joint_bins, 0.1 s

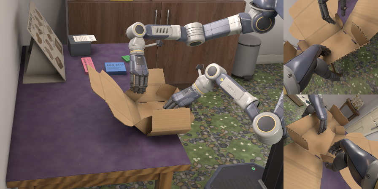R joints 14 73 -48 34 82 -87 -82, 634 -107 78, 7 0 -100, -5 100 -1, 36, tips 15 21 124, 21 72 126, 4 72 125, -12 73 122, -27 75 110. L joints 24 51 -84 99 17 -81 70, 494 9 15, 4 -10 -99, -100 -1 -4, 90, tips 15 7 124, 21 -100 125, 4 -97 124, -12 -100 121, -27 -99 105. Torso joints 498. Base. Camera 968 1250 876, -21 -83 -51, -98 21 7

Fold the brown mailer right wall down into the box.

127 126 128 125 127 131 125 96 128 128 128 128 128 128 128 128 128 128 128 128 128 128 128 128 128 128 128 128 128 128 247 128 128 128 128 128 128 127 126 128 128 128 128 128 128 128 128 128 128 128
